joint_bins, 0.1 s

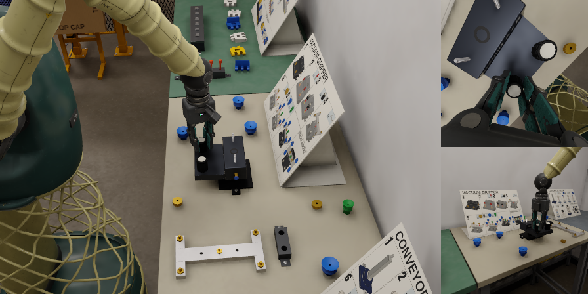R joints 147 5 31 123 -35 -35 118, 566 -8 106, 0 1 -100, -89 -45 0, 28. Torso joints 593. Camera 728 -1095 1017, -7 76 -65, 100 7 -3

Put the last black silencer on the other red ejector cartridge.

132 120 123 128 146 132 155 0 128
